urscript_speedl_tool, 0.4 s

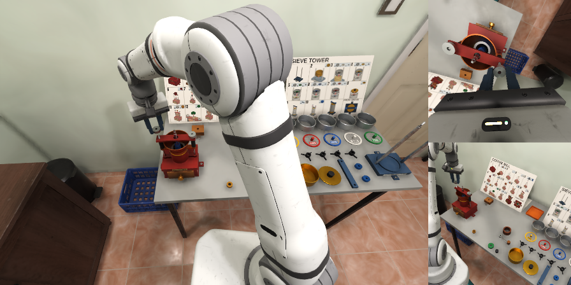R -200 490 462, 0 100 0, -88 0 -47, 25. Base. Camera 731, 0 78 63, 100 0 0

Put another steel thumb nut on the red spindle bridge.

speedl(in_tool([0.000, 0.000, 0.036, 0.00, 0.00, 0.00]), a=5)
rq_move(218)
set_base([0.000, 0.000, 0.000])
